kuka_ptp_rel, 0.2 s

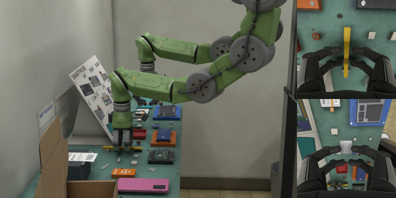R joints 15 -32 82 48 138 123 -57, 439 -292 86, -1 1 -100, -100 0 1, 21, tips 18 -19 130, 18 18 131, -18 12 128, -18 -12 128. L joints -26 9 31 53 38 -114 -26, 501 -9 6, 0 0 -100, 0 100 0, 21, tips 18 19 130, 18 -18 130, -18 -18 130, -18 18 130. Torso joints 763. Base. Camera 286 1303 564, 9 -96 -27, -100 -9 -2

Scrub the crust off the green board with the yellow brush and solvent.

R: PTP_REL {A1 -0.01, A2 -0.06, A3 0.03, A4 0.04, A5 0.00, A6 0.00, A7 0.00}
R: GRIP(6.2)
L: PTP_REL {A1 0.06, A2 -0.16, A3 0.01, A4 0.07, A5 -0.07, A6 0.13, A7 -0.13}
L: GRIP(14.2)
L: SET_thumb({thumb_x 0.0, thumb_y 2.0, thumb_z -0.1})
L: SET_index({index_x 0.0, index_y -2.0, index_z 1.6})
L: SET_middle({middle_x 0.0, middle_y -2.0, middle_z 1.6})
L: SET_ring({ring_x 0.0, ring_y 2.0, ring_z 1.6})
